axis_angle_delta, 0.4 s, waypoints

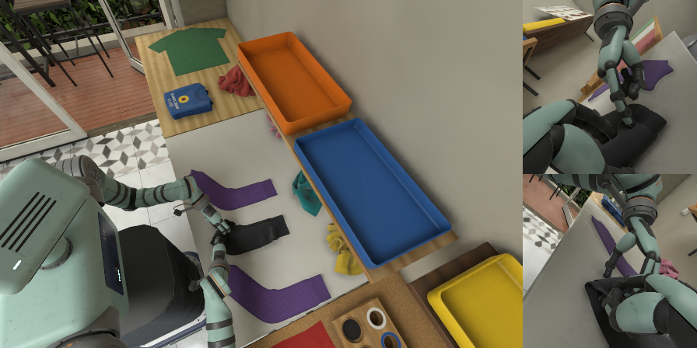R 359 -41 795, 6 16 -98, 38 91 18, 0, tips 28 65 79, 24 92 102, 5 34 54. L 386 43 800, 12 -31 -94, -50 81 -33, 37, tips 13 -15 104, 18 -64 105, 4 -67 105. Base. Camera 403 -276 1696, 21 46 -86, 91 -40 1

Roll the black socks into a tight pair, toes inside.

right position: 0.0 0.0 0.0; thumb: 0.0 0.0 0.0; index: 0.0 0.0 0.0; middle: 0.0 0.1 0.0
left position: 0.1 -0.3 -0.1; rotation: -0.85 -0.52 0.01 3.2; gripper: 1.5; thumb: 0.1 -1.7 -0.3; index: 0.0 1.2 -0.2; middle: 0.0 0.8 -0.1
base: 0.0 0.0 0.0
